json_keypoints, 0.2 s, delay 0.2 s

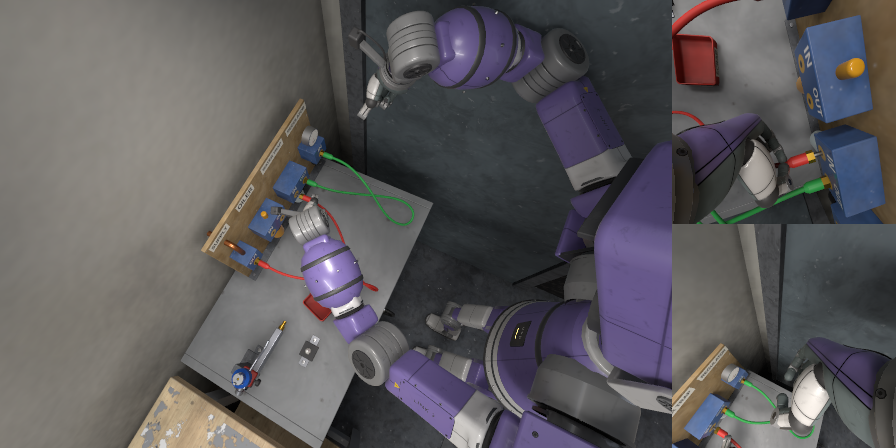R 507 -249 394, 32 41 -86, 10 -91 -40, 12, tips 18 28 106, 17 66 108, 7 44 74, -10 40 66. L 591 -108 139, 36 -83 -42, 7 -43 90, 0, tips 18 -38 107, 19 -54 109, 7 -45 62, -10 -43 55. Base. Camera 301 160 971, 23 -26 -94, -88 -46 -9
{"right": {"points": [468.4, -298.3, 497.0, 505.0, -234.8, 400.7, 508.1, -263.7, 388.1], "thumb": [17.6, 28.1, 106.4], "index": [17.3, 66.2, 108.2], "middle": [6.5, 43.5, 74.3], "ring": [-10.0, 40.2, 65.9]}, "left": {"points": [547.7, -7.8, 189.5, 591.9, -111.8, 147.8, 590.4, -103.3, 129.8], "thumb": [17.5, -37.7, 107.0], "index": [18.9, -53.5, 109.1], "middle": [6.9, -45.1, 61.8], "ring": [-10.0, -43.0, 55.0]}, "base": [0.0, 0.0, 0.000]}

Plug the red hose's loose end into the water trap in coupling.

{"right": {"points": [470.0, -298.6, 496.5, 506.4, -234.9, 400.1, 509.5, -263.9, 387.4], "thumb": [17.7, 28.0, 106.5], "index": [17.2, 66.0, 108.2], "middle": [6.5, 43.6, 74.4], "ring": [-10.0, 39.9, 65.1]}, "left": {"points": [567.6, -7.6, 189.5, 612.4, -111.3, 147.8, 610.9, -102.7, 129.7], "thumb": [23.5, -68.9, 79.6], "index": [27.7, -23.7, 78.7], "middle": [6.8, -45.2, 61.6], "ring": [-10.0, -43.1, 54.6]}, "base": [-0.2, 0.0, 0.000]}
